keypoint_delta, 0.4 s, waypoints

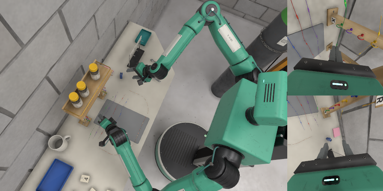R 21 982 547, -64 72 28, -62 -70 36, 48. L -146 1090 317, -53 51 67, -50 -83 24, 0. Base. Camera 2044, 9 92 39, 100 -9 0

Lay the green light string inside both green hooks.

R500500501504504498498498501 L495520542492485505495494504 B500499500
